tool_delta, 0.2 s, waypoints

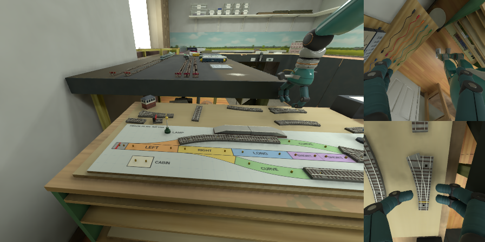R 449 213 516, 1 100 3, 4 -3 100, 40, tips 0 -29 130, 12 28 131, -12 28 131. L -388 -87 -228, 0 100 0, 79 0 61, 126, tips 0 75 145, 12 -74 147, -12 -74 147. Base. Head -43 30. Camera 255, 0 49 87, 100 0 0

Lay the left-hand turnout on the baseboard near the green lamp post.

R499500517500499500502t500499500i500501500m500501500 L500500500 E501500
